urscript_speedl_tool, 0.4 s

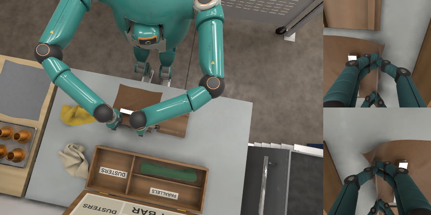R -219 912 81, 0 100 -5, 22 5 98, 0, tips 0 -6 146, 12 4 147, -12 4 147. L -87 912 51, -1 100 -6, -22 -6 -97, 0, tips 0 6 145, 12 -4 146, -12 -5 146. Base. Camera 1804, 0 99 17, 100 0 0

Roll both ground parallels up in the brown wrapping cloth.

speedl(in_tool([0.001, 0.048, -0.041, 0.17, -0.01, 0.00]), a=5) # right
rq_move(254) # right
set_thumb([0.000, 0.000, 0.000]) # right
set_index([0.000, 0.000, 0.000]) # right
set_middle([0.000, 0.000, 0.000]) # right
speedl(in_tool([-0.001, -0.042, -0.040, -0.15, 0.01, 0.00]), a=5) # left
rq_move(255) # left
set_thumb([0.000, 0.000, 0.000]) # left
set_index([0.000, 0.000, 0.000]) # left
set_middle([0.000, 0.000, 0.000]) # left
set_base([0.000, 0.000, 0.000])
